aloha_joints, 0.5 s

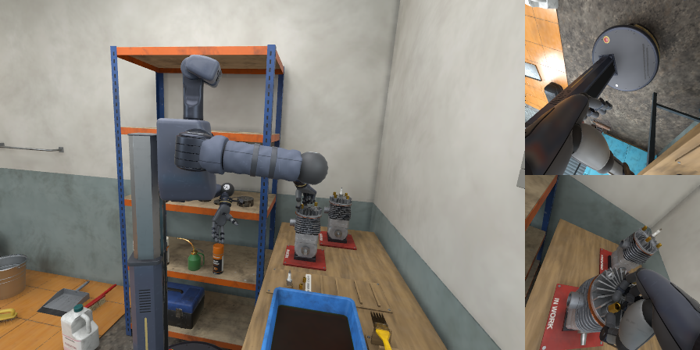R joints 85 17 -98 97 57 -54 48, 520 79 254, 0 -1 -100, 72 69 -1, 9, tips 18 30 106, 18 65 108, 7 43 71, -10 41 62, -21 39 56. L joints -39 14 9 136 54 -102 136, 199 149 119, 26 -88 -40, 57 -20 80, 96, tips 15 12 123, 21 -106 124, 4 -106 125, -13 -107 122, -28 -104 102. Torso joints 829. Base. Camera 116 -969 602, 20 96 -18, 98 -19 5
[-0.673, 0.244, 0.158, 2.365, 0.936, -1.773, 2.368, 1.00, 0.015, 0.012, 0.123, 0.021, -0.106, 0.124, 0.004, -0.106, 0.125, -0.013, -0.107, 0.122, -0.028, -0.104, 0.102, 1.487, 0.295, -1.712, 1.701, 1.002, -0.943, 0.838, 0.10, 0.018, 0.030, 0.106, 0.018, 0.065, 0.108, 0.007, 0.043, 0.071, -0.010, 0.041, 0.062, -0.021, 0.039, 0.056, 0.829, 0.000, 0.000, 0.000]

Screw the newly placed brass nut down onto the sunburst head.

[-0.673, 0.244, 0.158, 2.363, 0.936, -1.772, 2.366, 1.00, 0.015, 0.012, 0.123, 0.021, -0.106, 0.124, 0.004, -0.106, 0.125, -0.013, -0.107, 0.122, -0.028, -0.104, 0.102, 1.447, 0.290, -1.639, 1.456, 1.693, -0.850, -0.397, 0.02, 0.018, 0.035, 0.106, 0.018, 0.059, 0.108, 0.006, 0.043, 0.074, -0.010, 0.041, 0.066, -0.021, 0.039, 0.060, 0.829, 0.000, 0.000, 0.000]
